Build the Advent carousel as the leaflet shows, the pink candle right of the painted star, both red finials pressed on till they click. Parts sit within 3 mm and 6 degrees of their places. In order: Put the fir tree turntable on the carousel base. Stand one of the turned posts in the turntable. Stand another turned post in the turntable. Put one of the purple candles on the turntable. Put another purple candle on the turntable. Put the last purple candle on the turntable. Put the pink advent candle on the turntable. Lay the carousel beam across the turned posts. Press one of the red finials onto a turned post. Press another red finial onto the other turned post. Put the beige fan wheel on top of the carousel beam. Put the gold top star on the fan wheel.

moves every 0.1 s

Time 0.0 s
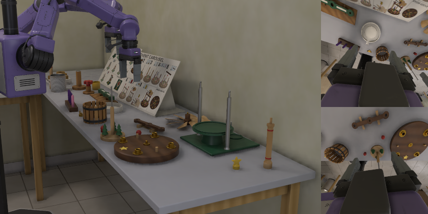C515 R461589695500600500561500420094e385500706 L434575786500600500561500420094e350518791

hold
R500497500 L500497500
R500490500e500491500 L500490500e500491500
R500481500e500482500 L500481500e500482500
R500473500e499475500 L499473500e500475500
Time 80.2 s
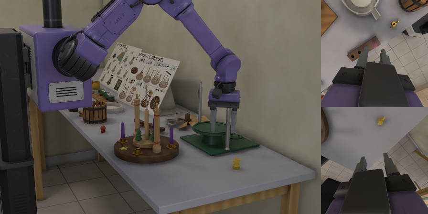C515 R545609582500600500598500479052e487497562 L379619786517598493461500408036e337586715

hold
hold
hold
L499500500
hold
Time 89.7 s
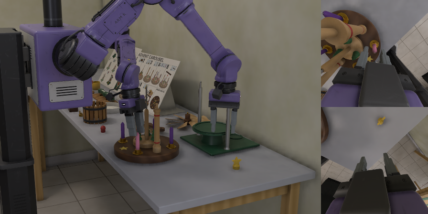C515 R545609582500600500598500479052e487496562 L473621617515598490446500416036e448544702

L496440505501502501500e491467510
L499436507501502501500e490465507
L501436511501503502500e487465509
L503437517501503502500e484468512
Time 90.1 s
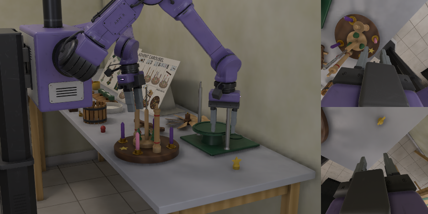C515 R545609582500600500598500479052e487497562 L472599620514599491444500417036e444532705

L504441527502504502500e480473519
L505446536502504502500e476479524
L507455546502503502500e473486529
L509465554501503503500e471494532
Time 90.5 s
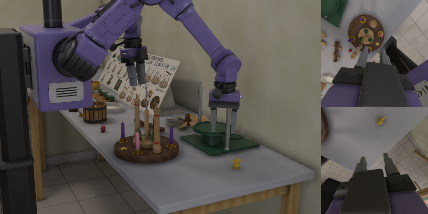C515 R545609582500600500598500479052e487497562 L473581629512599492440500420036e436524714

L511477560502503503500e470501534
L511487564502503502500e470507533
L511494566502503502500e470512532
L511498567502503502500e470513529
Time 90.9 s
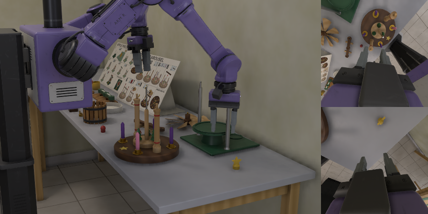C515 R545609582500600500598500479052e487497562 L478573654509599493437500422036e425526726

L511501567502504502500e472515525
L511502567502504502500e474514521
L511507566502503502500e476515518
L511512565503503502500e479515515
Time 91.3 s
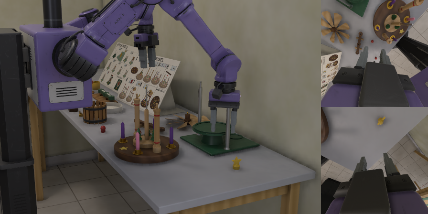C515 R545609582500600500598500479052e487497562 L481573677506600494434500425036e415531735

L511522562503503502500e481520514
L510531557502503502500e486523511
L508543548502503502500e488529510
L506553538502503502500
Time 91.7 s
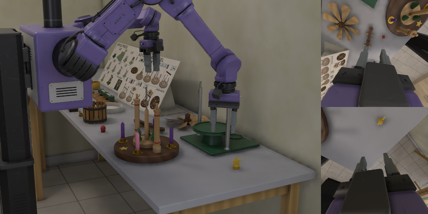C515 R545609582500600500598500479052e487497562 L484581696504600495431499427036e409539739

L503560525503503501500
L502565515502503501500
L500566507502504501500e500530500
L500567503502504501500e503531498
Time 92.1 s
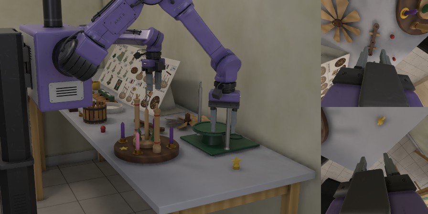C515 R545609582500600500598500479052e487497562 L486605705502600498428499431036e408549740

L499567501502503501500e504533496
L499565500502503501500
L499554500
L499541499
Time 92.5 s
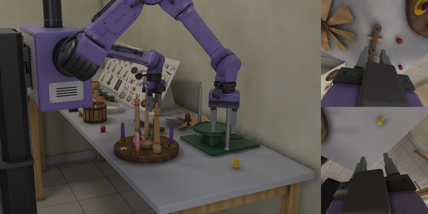C515 R545609582500600500598500479052e487497562 L486628705499600500425499433036e410560738

L500523499
hold
L500502500
hold
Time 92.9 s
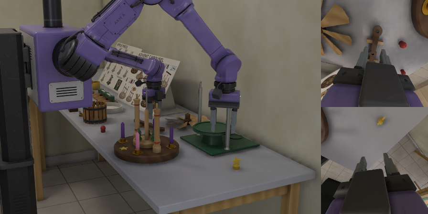C515 R545609582500600500598500479052e487497562 L486634705500600500425500434036e410562738

hold
L501508500500500500506
L501516499
L501522499e502514496
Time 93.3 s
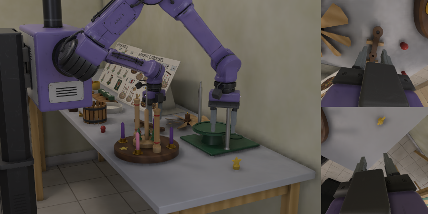C515 R545609582500600500598500479052e487497562 L486637705500600500425500433042e411563737

L500523499e500513497
L500520500
L500516500
L500510500
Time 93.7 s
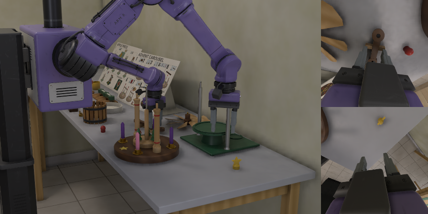C515 R545609582500600500598500479052e487497562 L486644705500600500425500434042e411567736

hold
hold
hold
L499500500500500500460
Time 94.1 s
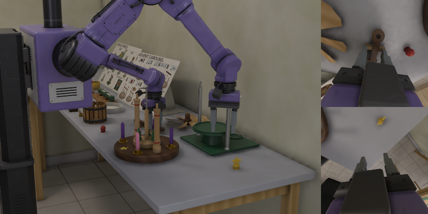C515 R545609582500600500598500479052e487497562 L486645705500600500425500434040e411567736

L500500500500500500460
L500500500500500500476
hold
L500498500
L500489500
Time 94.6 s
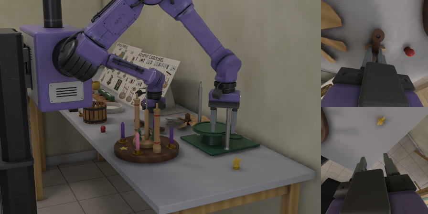C515 R545609582500600500598500479052e487497562 L486645705500600500425500434017e411567736

L501477498
L505465488500501500500e505487501
L510457477500502500500e513486497
L515456465500504500500e521486492
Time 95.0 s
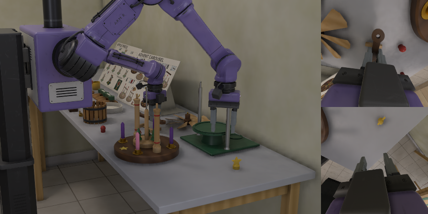C515 R545609582500600500598500479052e487497562 L487634701500600500425500434017e413563736

L518457459500504500500e529482487
L519461456500504500500e531483484
L519462455500504500500e534481480
L516463454500504500500e531483479
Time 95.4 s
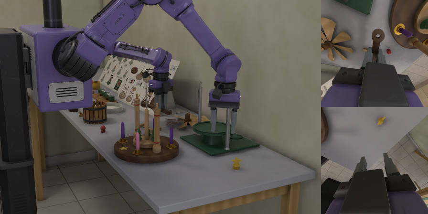C515 R545609582500600500598500479052e487497562 L494619686500600500421500438017e424557731

L513462453500505500500e529481478
L508461453500505500500e527479478
L504461453500504500500e524478478
L498461453500504500500
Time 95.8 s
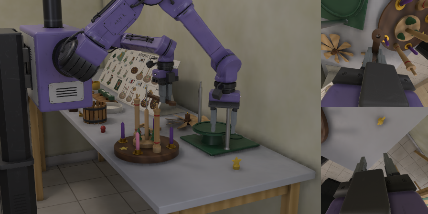C515 R545609582500600500598500479052e487497562 L498606669500600501418501443017e434549723

L493460452500504500500
L486463453500504500500
L482462454499504500500e512475480
L479463455499504501500e509476481
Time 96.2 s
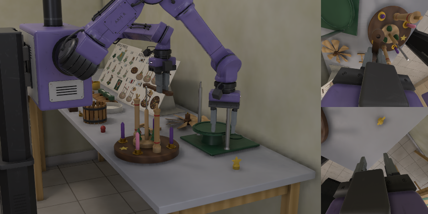C515 R545609582500600500598500479052e487496562 L494592652501600501415501447017e439539716

L478464456499505501500e509475478
L477466456500504501500e508472476
L478472459500504500500e508477476
L485489471
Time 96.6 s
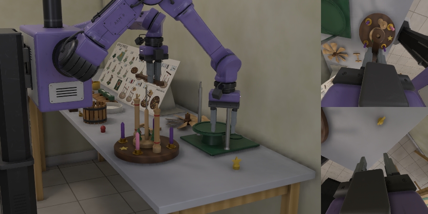C515 R545609582500600500598500479052e487497562 L486579636500600500413500451017e443530707

L492506485
L498511496
hold
hold
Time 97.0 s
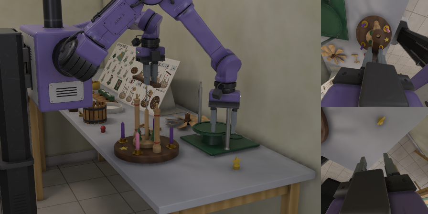C515 R545609582500600500598500479052e487497562 L485581632500600500412500452017e444530706

hold
hold
hold
hold
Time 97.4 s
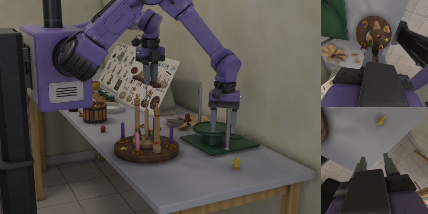C515 R545609582500600500598500479052e487497562 L485581632500600500412500452017e444530706

hold
hold
L500503500500501500500
L500506501
L500511501
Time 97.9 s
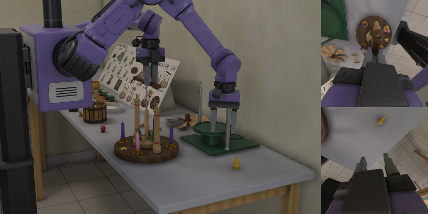C515 R545609582500600500598500479052e487497562 L485582632500600500412500453017e444531706

L500514501
L500516500
L500516500e503512500
L500517500e503513500
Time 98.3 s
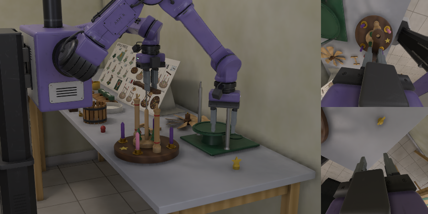C515 R545609582500600500598500479052e487497562 L485587632500600500412500453017e444534706

L500517500e502512501
L499517500e501511502
L499517500e502511500
L499517500e501512502
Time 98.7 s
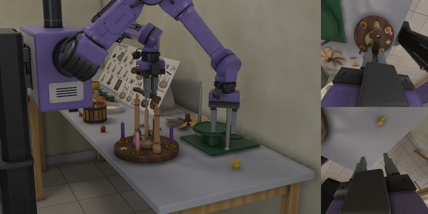C515 R545609582500600500598500479052e487497562 L485594632500600500412500453017e445538707

L500517500
L500517500
L500516500
L500511500
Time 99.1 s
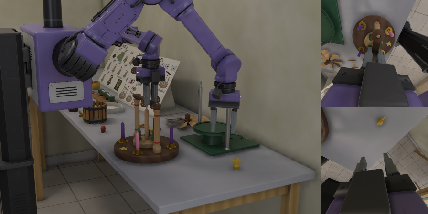C515 R545609582500600500598500479052e487497562 L485600632500600500412500453017e445542707

hold
hold
L500501501500500500525
hold
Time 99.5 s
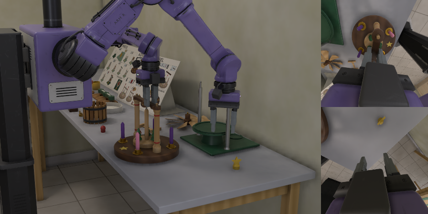C515 R545609582500600500598500479052e487497562 L485601632500600500412500453035e446542707

R500500500
hold
L499497500
L500487500
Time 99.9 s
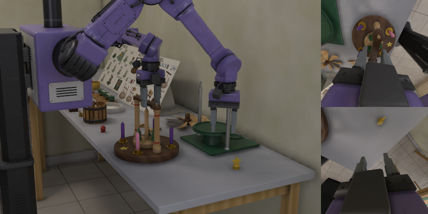C515 R545609582500600500598500479052e487497562 L485601633500600500412500453042e445542707

L500474500e498485500
L499457505500497500500e495474501
L496447511500493500500e489467507
L492447526500490500500e480466518
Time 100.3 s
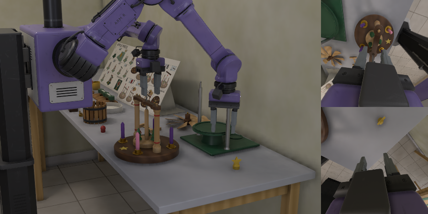C515 R545609582500600500598500479052e487497562 L484588634500600500413500450042e444534708

L488455541500489500500e472472529
L485469554500488501500e465482538
L484481561500487501500e460491542
L482493564500487501500e457500542
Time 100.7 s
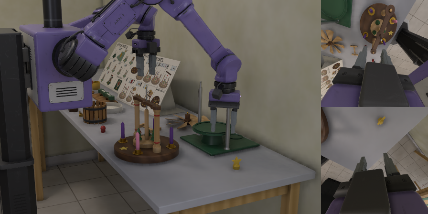C515 R545609582500600500598500479052e487497562 L480575651501600499422500438042e432527720

L482502564501488501500e454506541
L482514562501488501500e455513537
L484525558501488501500e457520533
L486539550501487501500e463526527
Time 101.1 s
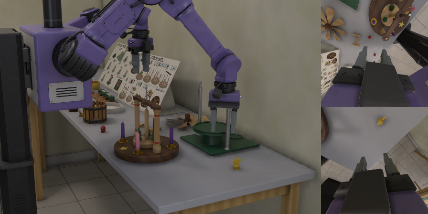C515 R545609582500600500598500479052e487497562 L474577671501600500430500428042e415531734

L489550540501487501500e471529520
L493559526500487501500e482531513
L496564515500488500500e490532508
L498566506500488500500e497531504
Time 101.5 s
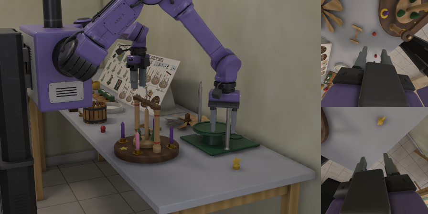C515 R545609582500600500598500479052e487497562 L470598684500600500444500417042e407542740

Re500501501 L499567502501488500500e501530501
L499566501501488500500e503531499
L499564500500489499500
L499553500500492499500
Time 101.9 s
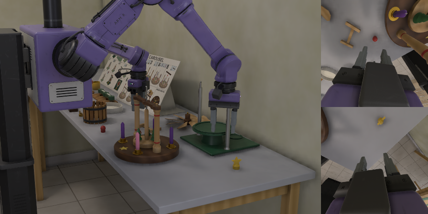C515 R545609582500600500598500479052e487497562 L470622685499600500457500410042e408553740

L500540500500495499500
L500522499
L500510499
hold
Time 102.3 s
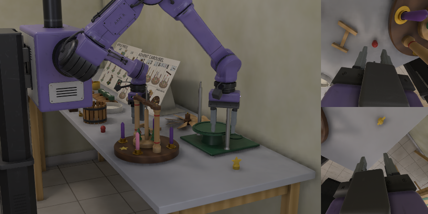C515 R545609582500600500598500479052e487497562 L470633685500600500461500408042e409557739

hold
hold
L500510500500500500506
L501520499e503511497
L500527499e503516496
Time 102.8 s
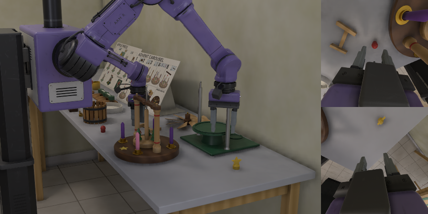C515 R545609582500600500598500479052e487497562 L470636685500600500462500408048e409559739

L500527499e502516496
L500525500
L500520500
L500512500
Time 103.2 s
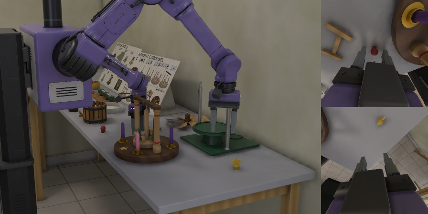C515 R545609582500600500598500479052e487497562 L470645685500600500462500408048e410564737

hold
hold
hold
L500500500500500500460
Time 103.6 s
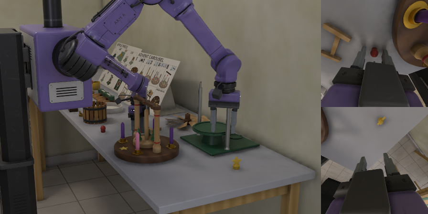C515 R545609582500600500598500479052e487497562 L470647685500600500461500408048e410564737

L500500500500500500460
L500500500500500500460
L500500500500500500478
L500498500
L500488500
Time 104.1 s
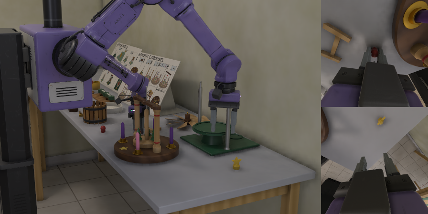C515 R545609582500600500598500479052e487497562 L470647685500600500461500408022e410564737

L500474500
L500458499500498500500e495482506
L499445499500497500500e496476505
L499438498500496500500e497472504
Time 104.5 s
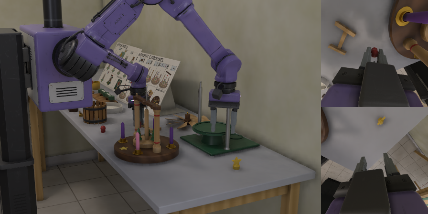C515 R545609582500600500598500479052e487497562 L470634684501600500463500407022e409558739

L500435497500496501500e498467504
Re500500501 L500436494500495501500e501468501
L500435492500495501500e502466499
L500436488500495501500e504466497
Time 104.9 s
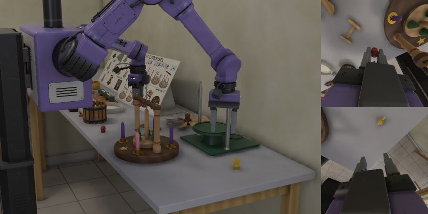C515 R545609582500600500598500479052e487497562 L470610683501600500469500405022e408547740

L500437484500496501500e508464493
L500445473500496501500e516466488
L500454462500496501500e523467483
L500471450500495500500e531473477
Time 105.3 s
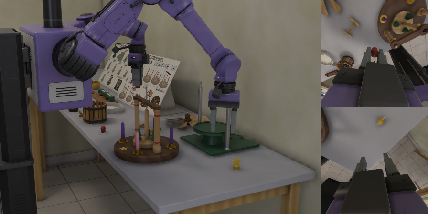C515 R545609582500600500598500479052e487497562 L470592676500600500473500404022e413534736

L500487447500496500500e534481474
L500504460500497500500
L500514479
L500514494
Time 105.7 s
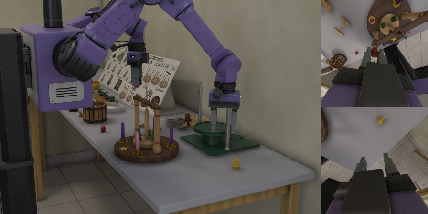C515 R545609582500600500598500479052e486497562 L470588659500600501478501403022e423529729

hold
hold
hold
L500500499
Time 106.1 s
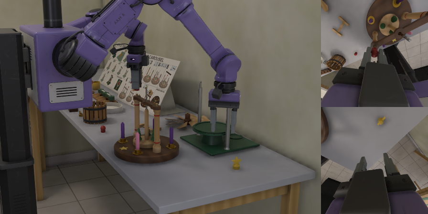C515 R545609582500600500598500479052e486497562 L470590659500600500478500402022e424531729

hold
hold
hold
hold
